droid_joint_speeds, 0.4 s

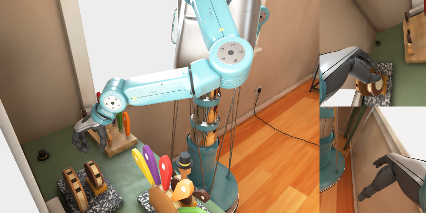R joints -52 26 -9 82 2 12 10, 21 -310 692, 0 0 -100, 96 29 0, 96, tips 15 -12 123, 21 106 124, 4 106 125. L joints -42 40 33 104 57 -42 -9, 256 535 887, -1 -2 -100, -99 -16 1, 32, tips 15 -23 124, 21 -71 126, 4 -70 125. Torso joints 433. Base. Camera -123 963 1336, 30 -81 -50, -94 -34 -2

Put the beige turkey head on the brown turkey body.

[0.00, 0.00, 0.00, 0.00, 0.00, 0.00, 0.00, 0.00, 0.000, 0.000, 0.000, 0.000, 0.000, 0.000, 0.000, 0.000, 0.000, -0.08, 0.29, -0.12, -0.14, 0.76, 0.07, -0.94, 0.67, 0.000, 0.000, 0.000, 0.000, 0.000, 0.000, 0.000, 0.000, 0.000, 0.000, 0.000, 0.000, 0.000]
